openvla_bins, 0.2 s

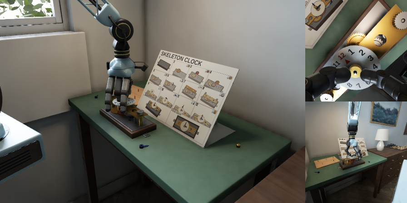R -119 -13 995, 0 92 40, -24 39 -89, 15, tips 0 -21 160, 30 94 176, 0 17 162, -30 94 176. Base. Camera 494, 0 -92 -40

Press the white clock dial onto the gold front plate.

128 128 128 128 126 127 0 128 128 128 128 128 128 128 128 128 128 128 128 128 128 128
